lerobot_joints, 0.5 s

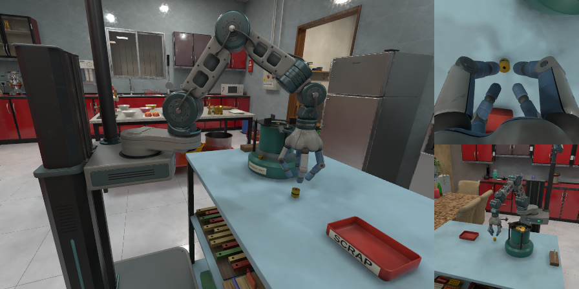R joints 33 -6 26 105 0 48 8, 547 -264 84, 1 0 -100, 82 -57 1, 38, tips 0 -29 158, 29 0 157, 0 29 157, -28 0 157. Torso joints 579. Base. Camera 72 -758 374, 33 90 -29, 94 -34 2
{"j1.pos": 32.7, "j2.pos": -6.2, "j3.pos": 26.4, "j4.pos": 105.4, "j5.pos": 0.1, "j6.pos": 47.9, "j7.pos": 8.1, "grip.pos": 24, "thumb_x.pos": 0.0, "thumb_y.pos": -28.6, "thumb_z.pos": 157.6, "index_x.pos": 28.6, "index_y.pos": 0.0, "index_z.pos": 157.3, "middle_x.pos": 0.0, "middle_y.pos": 28.5, "middle_z.pos": 157.5, "ring_x.pos": -28.0, "ring_y.pos": 0.0, "ring_z.pos": 157.3, "t1.pos": 578.8, "forward.pos": 0.0, "left.pos": 0.0, "turn_left.pos": 0.0}

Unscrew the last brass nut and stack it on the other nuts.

{"j1.pos": 23.6, "j2.pos": -0.8, "j3.pos": 24.5, "j4.pos": 85.7, "j5.pos": 0.2, "j6.pos": 69.8, "j7.pos": 40.8, "grip.pos": 24, "thumb_x.pos": 0.0, "thumb_y.pos": -29.0, "thumb_z.pos": 157.6, "index_x.pos": 28.9, "index_y.pos": 0.0, "index_z.pos": 157.3, "middle_x.pos": 0.0, "middle_y.pos": 28.7, "middle_z.pos": 157.4, "ring_x.pos": -28.1, "ring_y.pos": 0.0, "ring_z.pos": 157.2, "t1.pos": 578.8, "forward.pos": 0.0, "left.pos": 0.0, "turn_left.pos": 0.0}
